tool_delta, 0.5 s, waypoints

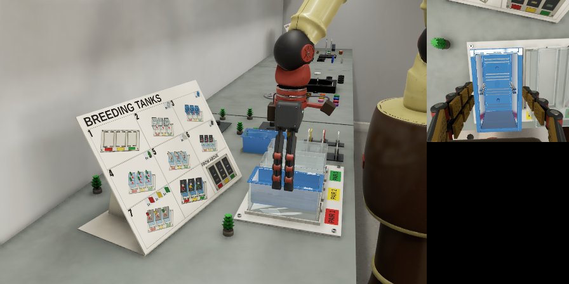R 164 380 824, 0 100 1, 31 -1 95, 89. Base. Camera 479, 0 34 94, 100 1 0

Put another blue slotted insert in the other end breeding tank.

R500500500500500500512 B500500500
